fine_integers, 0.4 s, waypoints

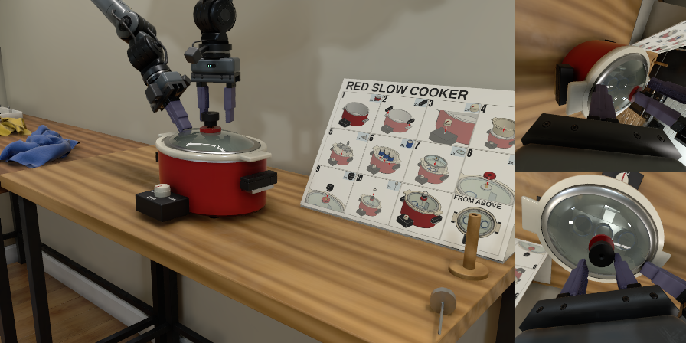R 347 -137 191, 0 0 -100, -51 86 0, 47. L 340 -25 154, 4 -65 -76, 4 -76 65, 0. Base. Camera -361 -991 369, 67 69 -26, 72 -70 0
34670,-13675,19081,-8245,30305,-19,4733,34018,-2543,15408,24365,616,286,0,0,0,0

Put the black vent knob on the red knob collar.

34538,-13667,19105,-20713,23643,-17,4729,33809,-2486,14817,24420,646,217,49,-16,-4,-1
